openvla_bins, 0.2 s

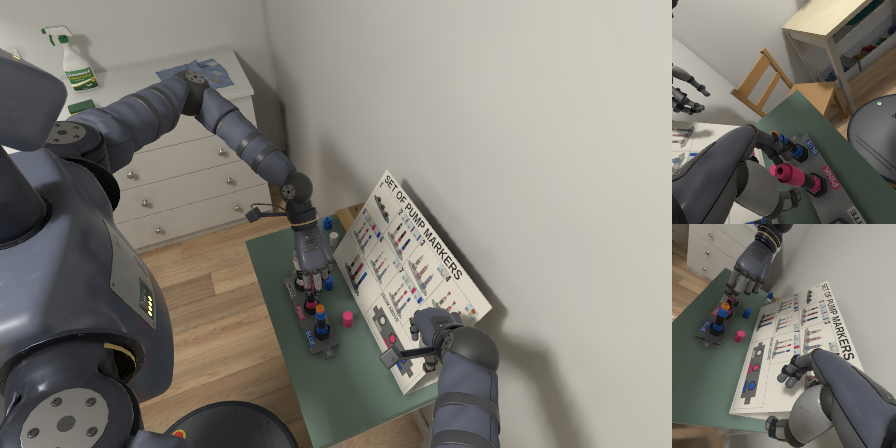R 159 230 772, 3 68 73, -8 -73 68, 45, tips 15 16 124, 23 77 125, 6 77 125, -10 40 66, -22 40 60. L -62 132 978, 2 68 74, -33 -69 64, 35, tips 15 -22 125, 24 -72 125, 6 -72 125, -10 -41 65, -21 -40 59. Camera 929, -3 -68 -73

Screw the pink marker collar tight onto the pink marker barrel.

128 128 128 128 128 128 121 128 128 128 128 128 128 128 128 128 128 128 128 128 128 128 128 128 128 127 95 93 93 128 128 128 128 128 128 128 128 128 128 129 129 128 129 128
